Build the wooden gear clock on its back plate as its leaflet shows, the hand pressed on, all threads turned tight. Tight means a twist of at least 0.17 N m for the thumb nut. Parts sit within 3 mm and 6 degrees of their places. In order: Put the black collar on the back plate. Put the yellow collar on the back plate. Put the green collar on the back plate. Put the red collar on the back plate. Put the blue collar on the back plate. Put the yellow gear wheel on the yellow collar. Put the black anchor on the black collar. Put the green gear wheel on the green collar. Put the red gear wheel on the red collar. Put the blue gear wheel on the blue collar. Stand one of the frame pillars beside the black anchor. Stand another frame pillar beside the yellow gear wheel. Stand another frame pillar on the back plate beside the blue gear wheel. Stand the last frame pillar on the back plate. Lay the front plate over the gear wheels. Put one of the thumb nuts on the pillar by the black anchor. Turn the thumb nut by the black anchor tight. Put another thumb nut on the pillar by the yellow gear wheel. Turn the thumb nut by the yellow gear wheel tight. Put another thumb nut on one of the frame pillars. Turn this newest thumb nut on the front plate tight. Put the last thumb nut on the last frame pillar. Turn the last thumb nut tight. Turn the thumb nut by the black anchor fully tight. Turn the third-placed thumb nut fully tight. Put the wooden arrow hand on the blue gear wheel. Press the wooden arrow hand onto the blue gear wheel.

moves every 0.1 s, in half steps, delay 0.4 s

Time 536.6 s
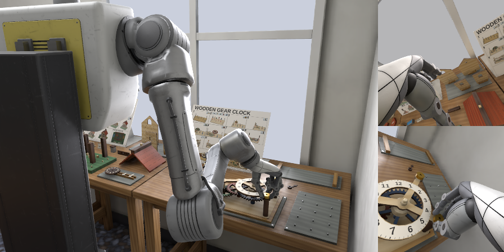C517 R561630467506600501598494521010t516536634i529562635m504564634r489546560e498592380 L426561593500600500467500406104t509510633i525388635m506387635r489387631e331493550

R501498497502516499500t503540478
R501498497502524499500t503540479i495478490e488516533
R502498499500528500500t503540479
R501498497498524501500t503540479m504480489
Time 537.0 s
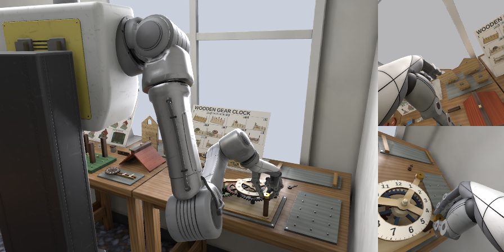C517 R560630467506600501598494519011t516537633i527564635m502564634r489546560e498592381 L426561593500600500467500406104t509510633i525388635m506387635r489387631e331493550

Rt502540479i497477490
R500498496499506498500t502540479
Rt501540479m506480489
Rt501540479m506479488
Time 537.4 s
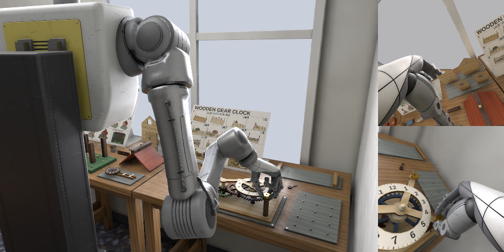C517 R560630468506600500600494503011t516537633i524565635m500563634r489546560e495595387 L427561593500600500467500406104t509510633i525388635m506387635r489387631e331493550

Rt500540479
R502498495500506500500t500540479m504479488
R501498497500516500500t500540479
R501498497500526500500t499540479m502479489e499510535
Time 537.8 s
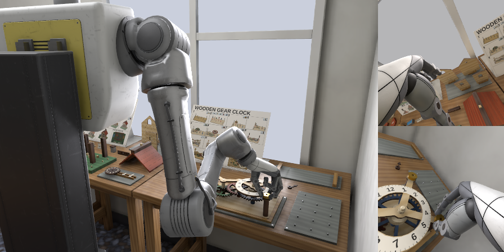C517 R560630468506600500600494502011t516537633i524565635m501564634r489546560e495595388 L426561593500600500467500406104t509510633i525388635m506387635r489387631e331493550

R499498498500528500500t499541479m501479489e513508531
R499498498500522500500t499541479m499480490e520504522
R499498498500514500500t499541479m499479489
Rt499541479m504479488
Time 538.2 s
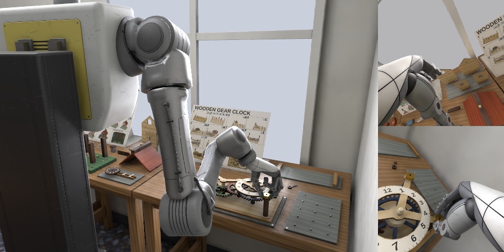C517 R561630467506600500600494493013t516536634i525565635m506565635r489546560e494597391 L427561593500600500467500406104t509510633i525388635m506387635r489387631e331493550

Rt498541479m503479488
Rt498541479m499480489
R497498499500506500500t498541479
R499498498500516500500t498541479m502479488
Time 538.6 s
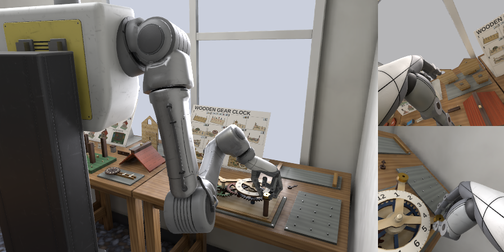C517 R561630467506600499598494483013t516536634i525565635m506565635r489546560e496597393 L427561593500600500467500406104t509510633i525388635m506387635r489387631e331493550

R498498496500524500500t497541479m503478488
R498498496500528500500t497541479
R498498496498526501500t497541479m503478488
Rt496541479
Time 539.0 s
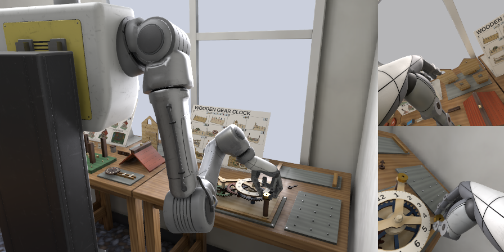C517 R561630468506600499598494479012t516536633i524565635m502564635r489546560e495598395 L427561593500600500467500406104t509510633i525388635m506387635r489387631e331493550

Rt496541478m501479488
Rt496541479i497478491m499479489
Rt496542479i497475489m497482491
Rt498540481i497477490m495485493
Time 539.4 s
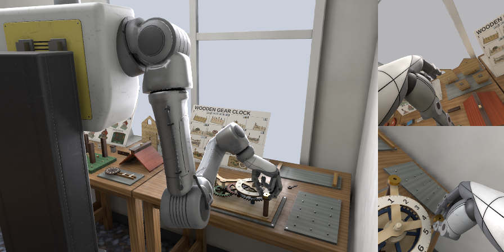C517 R561630467506600497593494465014t516535634i525565636m507566635r489546560e493599401 L427561593500600500467500406104t509510633i525388635m506387635r489387631e331493550

Rt496520493i496489496m499494497
Rt500499500i495502501m502500500
R500498500502500499500t500498500i496502500
Ri497501500m502499499
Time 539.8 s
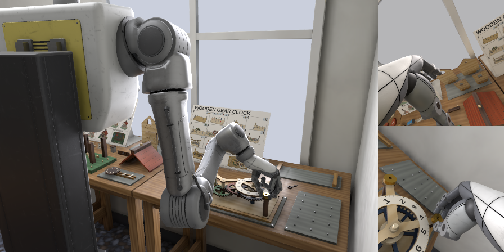C517 R560630467505600497593494464012t516536633i530563635m508565635r489546560e493599402 L427561593500600500467500406104t509510633i525388635m507387635r489387631e331493550

Rt500500499i499500499m501500499
Rt500499500i499501500m501501499
Rt499496500i499505500m502505500r500499501
Rt499493500i499508499m500508499r500498505
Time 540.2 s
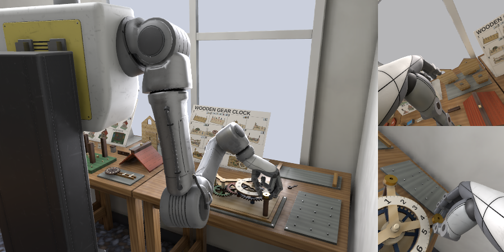C517 R561630467506600498593494464019t516532634i526568636m511567635r489546560e493599402 L427561592500600500467500406104t509510633i525388635m506387635r489387631e331493550

Rt499495500i500506499m497508499r500497507
Ri500502499m497504500r500498507
Ri500499500m498500501r500499506
Rm498498501r500500504
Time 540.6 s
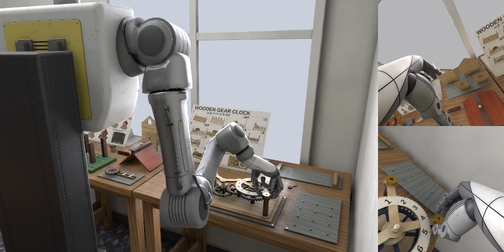C517 R561630468506600498593494464029t515528634i525574635m511573635r489545563e493599402 L427561593500600500467500406104t509510633i525388635m506387635r489387631e331493550

Rt500501501
hold
R499482498r500500501e512498502
R497458499
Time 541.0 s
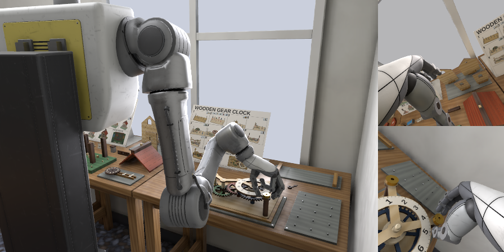C517 R561630468506600498593494464032t515526634i525574635m508575635r489543570e493599402 L427561593500600500467500406104t509510633i525388635m506387635r489387631e331493550

R475452513502484504500
R438468534503458512500
R415486546503432512500e502492458
R413496547500416506500e518482434
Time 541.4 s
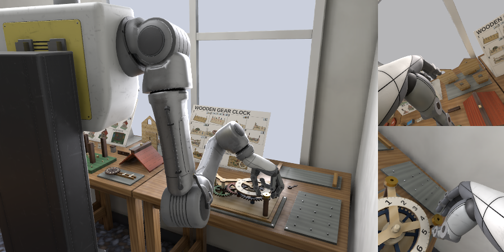C517 R560624468506600498593494465031t515527635i525574635m507574635r489543571e494599402 L427561593500600500467500406104t509510633i525388635m506387635r489387631e331493550

R420500542501406502500e539472423
R427500539501402502500e555464425
R433500537501400502500e574458432
R437500535502400504500e589452443
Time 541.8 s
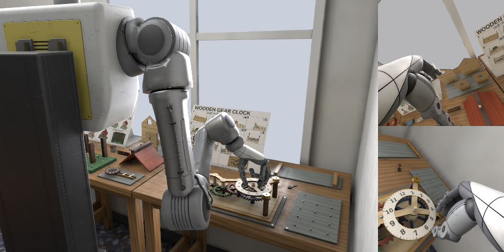C517 R546622476501600499600499504030t515527635i525574635m507574635r489543571e495598394 L426561593500600500467500406104t509510633i525388635m506387635r489387631e331493550

R440500532502402504500e603446457
R443500530502402504500e617438473
R447500529503402503500e630428494
R449498528503400503500e638420514
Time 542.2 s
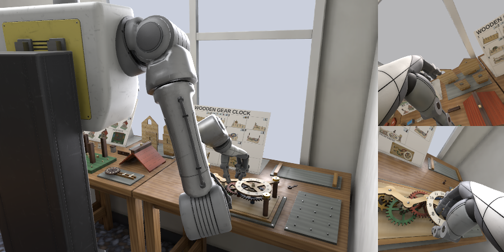C517 R532622484501600499574500567030t515527635i525574635m507574635r489543571e509590381 L427561593500600500467500406104t509510633i525388635m506387635r489387631e331493550

R449498528502402504500
R451498527500402504500
R452498526499402503500
R454498526501402502500
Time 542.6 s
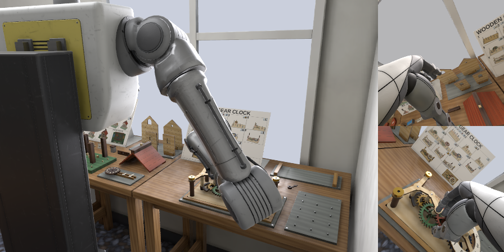C517 R520622490501600500514500599030t515527635i525574635m507574635r489543571e533576379 L427561593500600500467500406104t509510633i525388635m507387635r489387631e331493550

R458498524502402504500
R460496523500402504500e577416639
R462496522499402503500e552436645
R460496523499402503500e526460645
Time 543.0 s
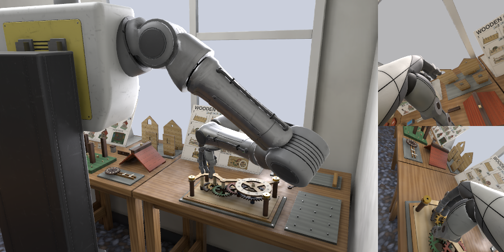C517 R510622496502600500448501585030t515527635i525574635m507574635r489543571e559559396 L427561593500600500467500406104t509510633i525388635m506387635r489387631e331493550

R465504521499418503500e505484621
R472516516499444503500e491504588
R483520507498470501500
hold
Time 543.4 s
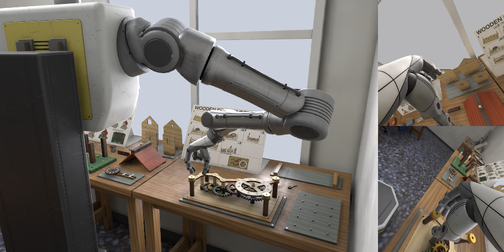C517 R502622500501600500405501533030t515527635i525574635m507574635r489543571e570546423 L427561593500600500467500406104t509510633i525388635m507387635r489387631e331493550

R499500498500496500500
hold
R500498500500500500500
hold
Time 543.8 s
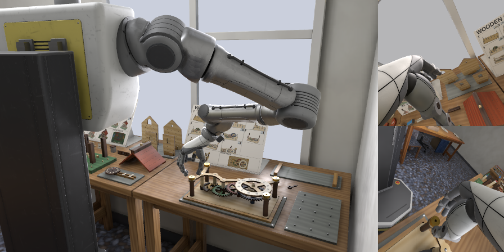C517 R498625503500600500400500506030t515527635i525574635m507574635r489543571e568547435 L427561593500600500467500406104t509510633i525388635m506387635r489387631e331493550

hold
R499504498
R497510499500502500500
R497514499
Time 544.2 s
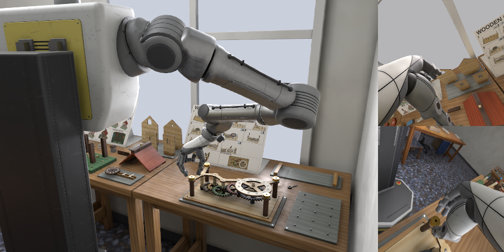C517 R498625503500600500400500505030t515527635i525574635m507574635r489543571e568547435 L427561593500600500467500406104t509510633i525388635m506387635r489387631e331493550

R500514500
R500512500
R497510499
R497506497
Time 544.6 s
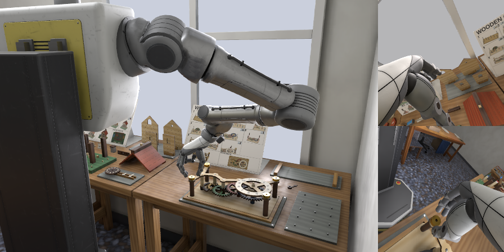C517 R498628503500600500400500506030t515527635i525574635m507574635r489543571e568548435 L427561593500600500467500406104t509510633i525388635m506387635r489387631e331493550

hold
hold
hold
R501500497502482504500t501505500i500498500m500497500
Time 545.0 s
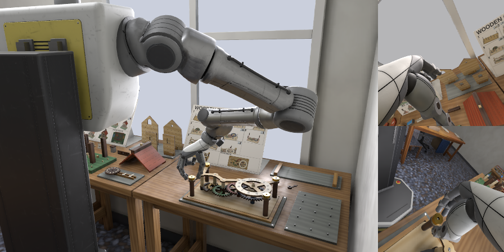C517 R498630503500600500400500506030t515527635i525574635m507574635r489543571e567549435 L427561593500600500467500406104t509510633i525388635m507387635r489387631e331493550

R501500497500468506500t501506500i500496500m500495500
R502498499499472509500t501506500m500495500
R499498498499488507500t501505500i500496500m500495500
R499498498500498504500t501505500i500496500m500495500
Rt500501500i500496500m500495500
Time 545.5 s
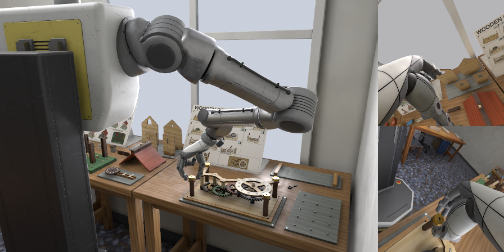C517 R498630503498600500400498498027t515529635i525573635m507573635r489543571e567549438 L427561593500600500467500406104t509510633i525388635m506387635r489387631e331493550

Rt500504499i500499500m500499500
Rt501512496i499496498m500496497r500501498
Rt502519494i499494498m499493496r500500497
Rt502520493i499492497m499491496r500500497
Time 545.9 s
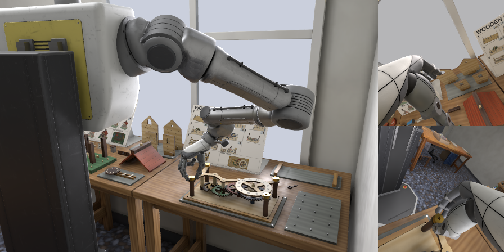C517 R498630503494600500401494490018t516534635i525569635m507568636r489543571e567549439 L427561593500600500467500406104t509510633i525388635m507387635r489387631e331493550

Rt502519494r500500497
Rt502518494i499491498r500500497
Rt501515495i499493498m500493497r500500497
R498498496t501513496i499494499m500494498r500500497
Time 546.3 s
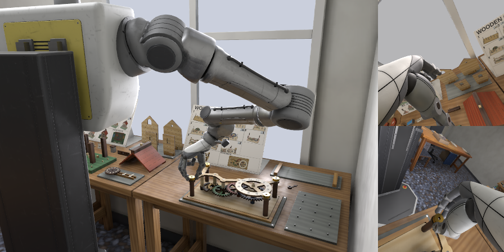C517 R498630503494600499401494490016t516536634i525569635m507567635r489544569e567549439 L427561593500600500467500406104t509510633i525388635m506387635r489387631e331493550

Rt501513496r500501497
Rt501514496r500501497
Rt501515495i499493498r500501497
Rt501515495r500501498
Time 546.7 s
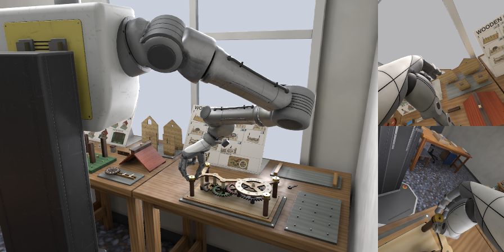C517 R498630503494600500401494490016t516536634i526569635m506567635r489544565e567549439 L427561593500600500467500406104t509510633i525388635m507387635r489387631e331493550

Rt502524491i498489496m500489495r500502499
Rt504535484i497483494m500484492
R497498497500506500500t503532486i497485494m500485493r500501499
R497498497500516500500t503532486
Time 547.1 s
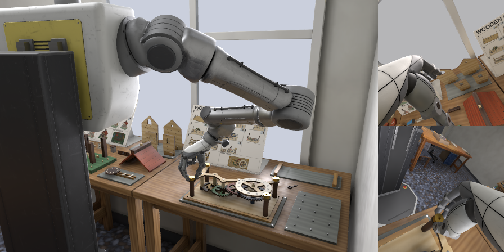C517 R498630503494600500401494490016t516536634i526569635m506567635r489545561e567549439 L427561593500600500467500406104t509510633i525388635m506387635r489387631e331493550

R498498496500524500500t504536483i497483493m498483492
R498498496500526500500t505540480i497481493m498481491
R498498496500522500500t505543477i497479492m498479490
Rt505543477m500480490
Rt505543477i496478491
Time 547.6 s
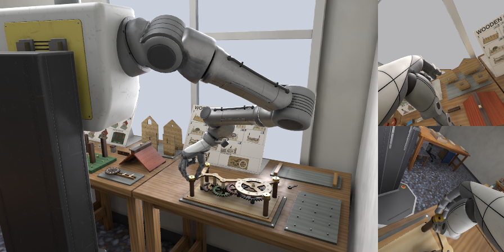C517 R498630503494600500400494499015t516536634i525568635m507566635r489546560e567549436 L427561593500600500467500406104t509510633i525388635m506387635r489387631e331493550

Rt505541478i495476490m502488494
Rt504540478i495475489
Rt504540478
Rt502528488i497483494m499492496
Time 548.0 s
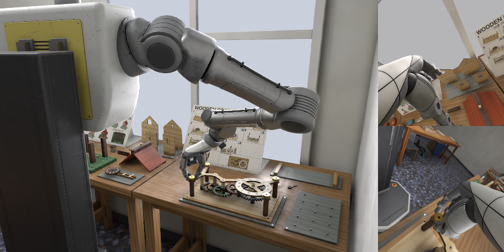C517 R499630503494600500401494509010t517538633i527569635m505560633r489546560e567549434 L427561593500600500467500406104t509510633i525388635m506387635r489387631e331493550

Rt500507498i499496499m500498499
Rt500499500i500501500m500501500
hold
Rt500500499i500501500m501501500
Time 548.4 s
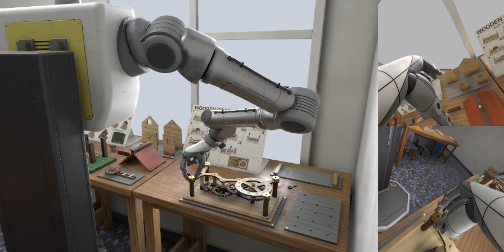C517 R499630503495600500401495510010t517539633i526570635m507561633r489546560e568549434 L427561593500600500467500406104t509510633i525388635m507387635r489387631e331493550

Rt500500499i500501500
Rt500498500i500504500m501504500
Rt499492500i500506500m501511501r500498504
Rt499492501m501513502r500499506
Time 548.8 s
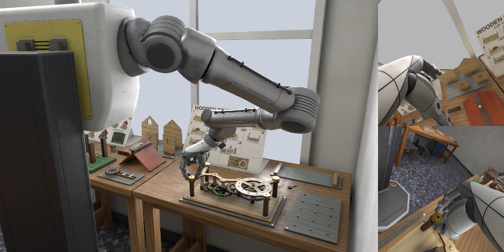C517 R499630504494600500401494509015t516535634i526572636m506562633r489546560e568549434 L427561593500600500467500406104t509510633i525388635m506387635r489387631e331493550

Rt499495501i499501500m501513502r500499507
R498498496501492497500m500504501r500499506
R497498499501470493500i500497500m499499500r500499505
R497498499500456489500i500497500
R498496501501468491500r500499502
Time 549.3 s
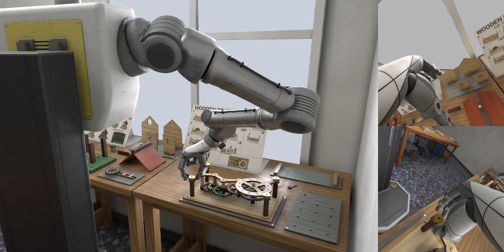C517 R498630503494600500401494509030t515528634i526577636m507573635r489545565e568549433 L427561593500600500467500406104t509510633i525388635m506387635r489387631e331493550

Rm500499500
R498498496
hold
hold
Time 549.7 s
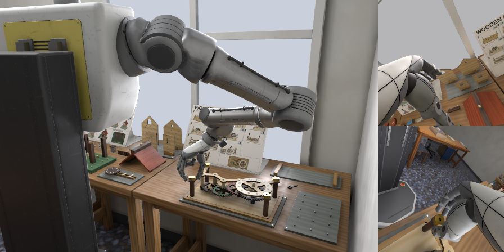C517 R498630502499600500401499489030t515528635i526574636m507574635r489544570e567548440 L427561593500600500467500406104t509510633i525388635m506387635r489387631e331493550

hold
hold
R498500501
R500500500
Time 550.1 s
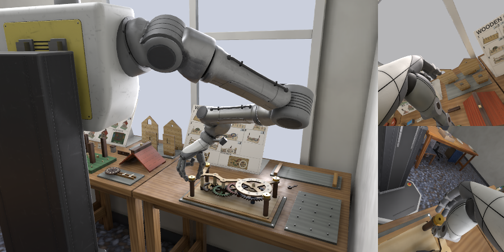C517 R498630502500600500401500487029t515528635i525574636m507573635r489543571e567548440 L427561593500600500467500406104t509510633i525388635m506387635r489387631e331493550

hold
hold
R501498497498500505500t500502500i500499500
R502498499496500512500t501505500i500495500m500496500
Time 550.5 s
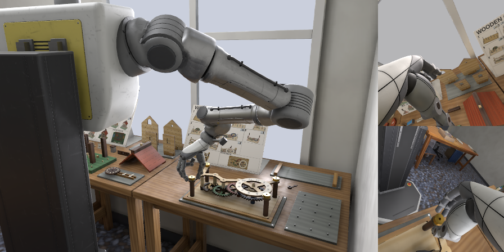C517 R498630503500600500401500487029t515528635i525574636m507573635r489543571e567548441 L427561593500600500467500406104t509510633i525388635m506387635r489387631e331493550

Rt501506500
Rt501506500i500494500m500495500
Rt501505500i500499500m500495500
Rt501505500m500495500
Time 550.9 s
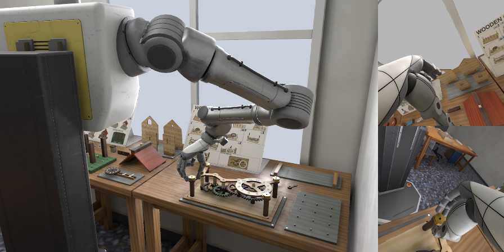C517 R499630503496600499401496487026t515530635i526572636m507573635r489543571e567548440 L427561593500600500467500406104t509510633i525388635m506387635r489387631e331493550

Rt500505498i499496499m500499499
Rt501511496i499492498m500496498r500501497
Rt501515495i499490497m500495497r500500497
Rt502519493i499489496m500492496r500500497
Rt502519493m500491496r500500497
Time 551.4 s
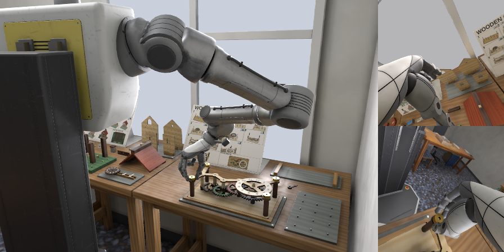C517 R499630503495600499401495487017t516535634i526569636m507568635r489544570e567548440 L427561593500600500467500406104t509510633i525388635m506387635r489387631e331493550

Rt502520494i498489497r500500497
Rt502519493r500500497
R498496496501500502500t502522492i497489497m499490496r500501497
Rt502523491i497488496m499489496r500501497
Rt502523491r500501497
Rt502525491i498487496r500501497
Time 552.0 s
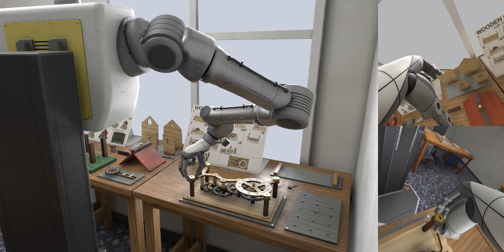C517 R499630503495600499401495487015t516536634i526567635m507568635r489544566e567548440 L427561593500600500467500406104t509510633i525388635m506387635r489387631e331493550

Rt503527489i498486495m500488494
Rt503527489r500501499
Rt504538481i496480492m500482491r500501499
Rt505541479i496479492m499481491
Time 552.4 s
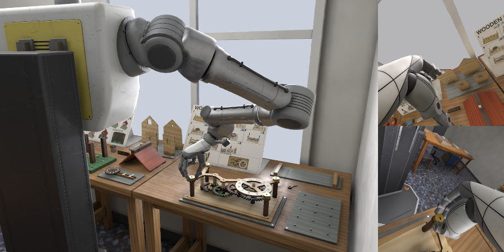C517 R499630503494600499401494487015t516536634i526567635m506567635r489545562e567548440 L427561593500600500467500406104t509510633i525388635m506387635r489387631e331493550

R499498498500506500500t505542478i496478491m499480490
R498498496500516500500t505542478
R498496496500524500500t505541478
R498496496500528500500t505541478
R498498496500522500500t505541478
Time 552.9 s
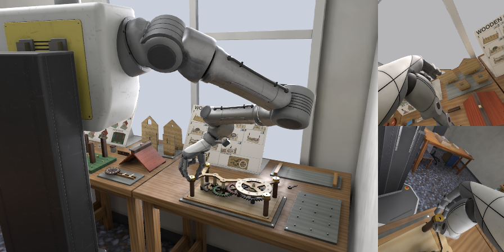C517 R499630503494600499401494490012t516537634i528566635m505566634r489546560e567548440 L427561593500600500467500406104t509510633i525388635m506387635r489387631e331493550

R498498496500512500500t505541478
Rt505541478
Rt505541478
Rt505541478
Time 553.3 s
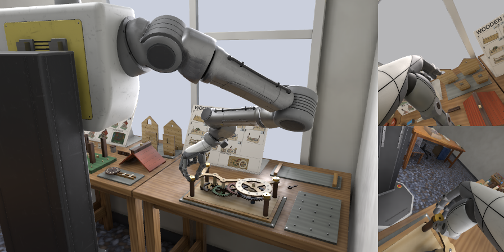C517 R499630503494600500400494504012t516537634i529565635m506567635r489546560e567549435 L427561593500600500467500406104t509510633i525388635m506387635r489387631e331493550

R498498496500508500500t505541478
R497498497500520500500t505541478
R497498497500528500500t505541478
R498496496500530500500t506542478
R499498498502524499500t506542478m499478489
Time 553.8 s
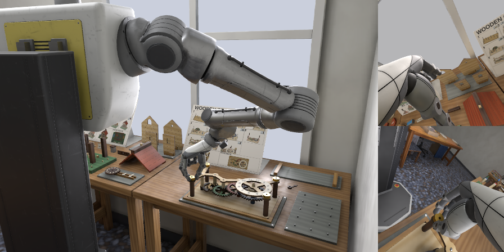C517 R499630503494600500400494506012t516537634i529565635m506567635r489546560e568549434 L427561593500600500467500406104t509510633i525388635m506387635r489387631e331493550

R499498503502514499500t505540478i494483492m500476488
Rt504535482i495486494m501477489r500501500
Rt505539479i495486494m501475487
Rt505539479i496487494
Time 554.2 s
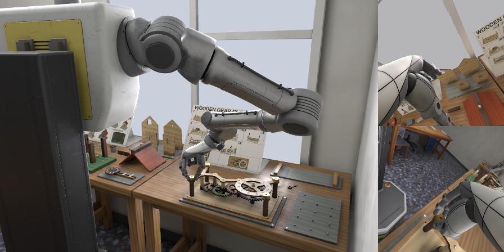C517 R499630502494600501403494524009t517539633i527560634m503569635r489546560e568550429 L427561592500600500467500406104t509510633i525388635m506387635r489387631e331493550

Rt502521492i498493498m498486495
Rt500501500i501500500m498499500r500499500
Rt500499500i501501500m498500500
Ri500501500
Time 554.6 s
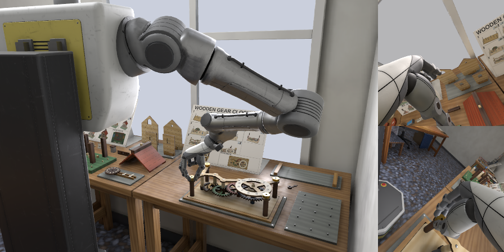C517 R498630501494600500403494525010t517539633i525560634m512571636r489547560e568550428 L427561592500600500467500406104t509510633i525388635m506387635r489387631e331493550

Rt500500499i500501499m500500499
Ri500502500
Rt499496499i500506500m500504499
Rt498490500i500511501m499507499r500498505
